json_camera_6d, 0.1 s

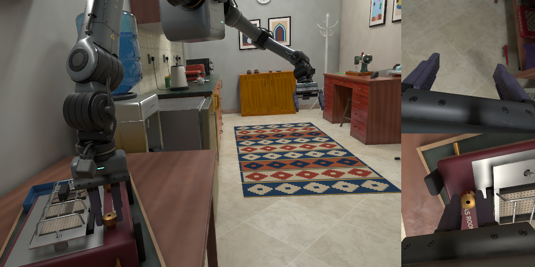R -179 160 555, 8 96 26, -95 15 -29, 27. L 477 -115 1234, -5 84 -54, -98 6 18, 94. Base. Camera 378, -8 -96 -25
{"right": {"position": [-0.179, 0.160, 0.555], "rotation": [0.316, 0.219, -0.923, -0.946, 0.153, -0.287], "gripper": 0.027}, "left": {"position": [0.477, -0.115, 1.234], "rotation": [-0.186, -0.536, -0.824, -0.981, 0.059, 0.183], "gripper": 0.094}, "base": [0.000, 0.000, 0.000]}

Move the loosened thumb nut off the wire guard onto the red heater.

{"right": {"position": [-0.178, 0.162, 0.556], "rotation": [0.316, 0.219, -0.923, -0.945, 0.154, -0.287], "gripper": 0.017}, "left": {"position": [0.477, -0.115, 1.235], "rotation": [-0.186, -0.536, -0.824, -0.981, 0.059, 0.183], "gripper": 0.094}, "base": [0.000, 0.000, 0.000]}
